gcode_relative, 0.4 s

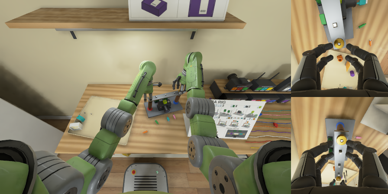R 629 -246 1029, -6 13 -99, -94 -33 2, 33, tips 19 -24 146, 18 25 146, -18 24 146, -18 -24 146. L 563 -14 1026, 1 -2 -100, -100 -6 -1, 33, tips 18 24 146, 18 -25 146, -18 -25 147, -18 25 146. Base. Head 0 52. Camera 109 1 1613, 61 0 -79, 0 -100 0

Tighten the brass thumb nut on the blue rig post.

T1 G91 G1 X0.5 Y-4.0 Z-3.2 A12.8 B4.6 C4.3 S32.8
T2 G91 G1 X-2.7 Y-1.8 Z-7.7 A0.1 B0.0 C11.5 S32.4
